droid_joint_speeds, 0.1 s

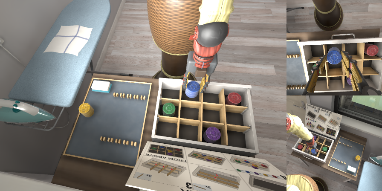R joints 14 16 48 100 0 16 9, 456 -105 135, 0 0 -100, 39 92 0, 54. Torso joints 415. Camera 773 -332 728, -49 1 -87, 22 97 -11

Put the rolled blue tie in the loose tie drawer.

[-0.03, 0.23, 0.08, -0.15, -0.20, -0.14, 0.22, 0.63, 0.000]
